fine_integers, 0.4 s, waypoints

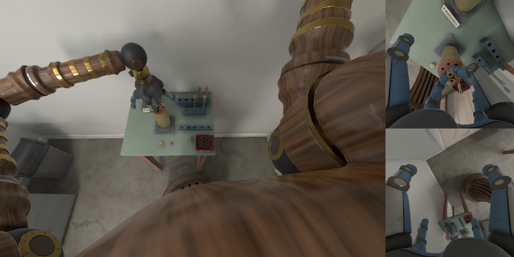R 108 -751 427, 0 0 -100, 0 100 0, 195, tips 0 -110 179, 109 0 179, 0 109 179, -109 0 179. L 546 -9 216, -1 -3 -100, 94 -35 0, 10, tips 0 14 178, 115 0 177, 0 -15 178, -115 0 177. Base. Camera 94 -26 828, 39 -16 -91, -37 -93 0
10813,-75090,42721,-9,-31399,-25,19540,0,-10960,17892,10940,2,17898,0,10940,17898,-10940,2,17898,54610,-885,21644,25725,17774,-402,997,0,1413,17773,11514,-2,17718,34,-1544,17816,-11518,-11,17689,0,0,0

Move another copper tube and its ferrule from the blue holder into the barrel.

10808,-75069,42733,-11,-31410,-9,19540,0,-10956,17894,10936,2,17900,0,10935,17900,-10935,2,17900,54476,-961,21773,25740,17774,-517,991,0,1529,17779,11613,-2,17718,45,-1661,17829,-11618,-11,17689,-4,-13,5
